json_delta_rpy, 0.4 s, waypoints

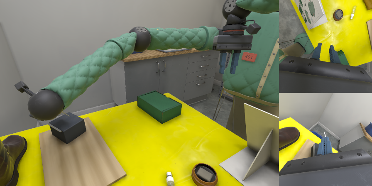R 1055 -437 970, -3 -93 -37, -70 -25 67, 0. L 498 -3 1091, 12 12 -98, 71 -70 0, 27. Base. Camera 1087 221 1267, -56 -71 -44, -78 62 -1

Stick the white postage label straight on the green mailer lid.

{"right": {"position": {"x": -9.2, "y": 2.7, "z": 16.4}, "rotation": {"roll": 7.0, "pitch": -8.2, "yaw": -5.0}}, "left": {"position": {"x": 1.7, "y": 1.1, "z": -0.8}, "rotation": {"roll": -0.1, "pitch": 0.0, "yaw": 0.0}}, "base": {"forward": -0.1, "left": -0.2, "turn_left": -0.1}}
